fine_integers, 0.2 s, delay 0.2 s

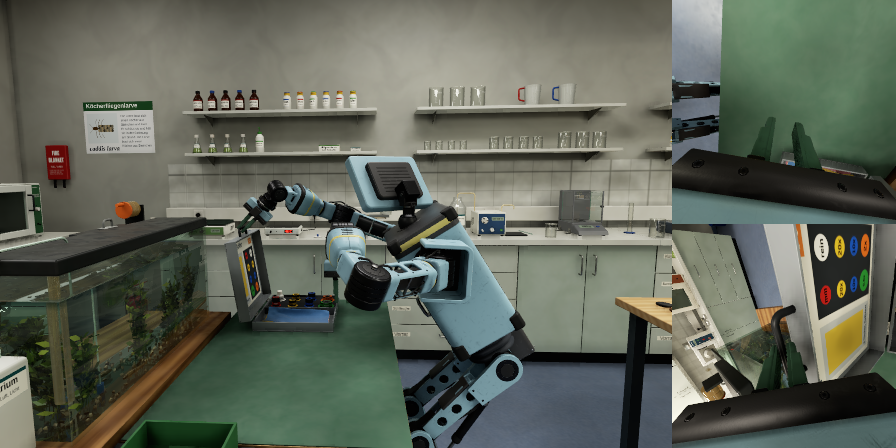R 783 -144 361, 70 1 -71, -71 1 -70, 10. L 366 222 184, 1 0 -100, 100 1 1, 25. Base. Camera 304 1541 579, 6 -99 -12, -100 -6 -1
78262,-14410,36113,-17518,17637,-7092,984,36597,22222,18421,22113,22230,70,2474,0,0,0

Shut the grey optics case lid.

73406,-14438,36859,-17871,17876,-6807,696,36540,22198,18451,22111,22228,77,2474,-13,18,0
